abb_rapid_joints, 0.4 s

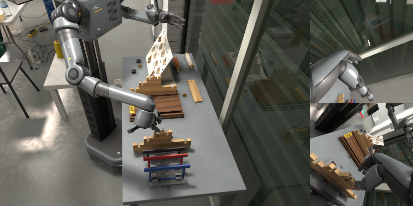R joints 36 39 -26 63 93 -85 -129, 597 -248 217, 34 27 -90, -62 79 0, 32, tips 17 23 124, 26 71 125, 6 71 125, -13 40 67. L joints -44 29 8 140 -80 13 -143, 415 221 541, 60 -79 16, -80 -56 22, 96, tips 17 13 122, 29 -106 123, 6 -107 125, -18 -107 121. Torso joints 904. Base. Camera 973 -886 1105, -37 61 -70, 85 52 0
T_ROB_R: MoveAbsJ [35.8,38.7,-26.4,62.5,93.1,-85.5,-129.1], vmax, fine, tool0;
T_ROB_R: g_MoveTo 31.6;
T_ROB_R: Set_thumb [16.6,22.7,123.9];
T_ROB_R: Set_index [25.7,70.8,124.6];
T_ROB_R: Set_middle [5.6,70.8,124.6];
T_ROB_R: Set_ring [-13.1,40.4,67.1];
T_ROB_L: MoveAbsJ [-44.3,29.0,8.5,139.7,-79.6,12.7,-142.5], vmax, fine, tool0;
T_ROB_L: g_MoveTo 96.0;
T_ROB_L: Set_thumb [16.8,12.6,122.0];
T_ROB_L: Set_index [29.1,-106.0,123.5];
T_ROB_L: Set_middle [5.6,-106.9,124.6];
T_ROB_L: Set_ring [-18.0,-107.0,121.0];
Set_torso [904.3];
Set_base [0.0,0.0,0.0];

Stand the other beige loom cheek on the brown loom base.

T_ROB_R: MoveAbsJ [40.6,33.6,-28.3,50.7,91.3,-84.4,-134.2], vmax, fine, tool0;
T_ROB_R: g_MoveTo 29.8;
T_ROB_R: Set_thumb [16.6,23.1,123.9];
T_ROB_R: Set_index [25.8,69.8,124.6];
T_ROB_R: Set_middle [5.6,69.8,124.6];
T_ROB_R: Set_ring [-13.2,40.5,66.5];
